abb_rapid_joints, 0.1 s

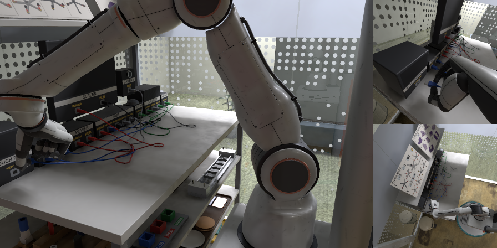R joints -20 22 100 -69 64 120, 714 81 57, 40 8 -91, 20 -98 0, 1, tips 25 50 154, 27 82 156, 9 64 89, -15 61 80, -31 59 72. Torso joints 442. Base. Camera -1 608 415, 40 -87 -30, -91 -42 -1
MoveAbsJ [-20.3,21.5,99.7,-69.5,64.2,119.8], vmax, fine, tool0;
g_MoveTo 1.4;
Set_thumb [25.4,50.0,154.0];
Set_index [26.7,81.7,156.0];
Set_middle [9.4,63.8,89.0];
Set_ring [-14.7,61.1,79.7];
Set_little [-31.1,59.2,72.5];
Set_torso [442.0];
Set_base [0.0,0.0,0.0];

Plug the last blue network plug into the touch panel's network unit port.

MoveAbsJ [-22.0,27.1,95.6,-73.0,69.6,129.3], vmax, fine, tool0;
g_MoveTo 0.4;
Set_thumb [27.3,63.9,147.8];
Set_index [28.7,67.9,148.8];
Set_middle [9.4,63.8,88.9];
Set_ring [-15.0,61.7,79.3];
Set_little [-30.3,58.9,73.1];
Set_base [0.0,-0.1,0.0];
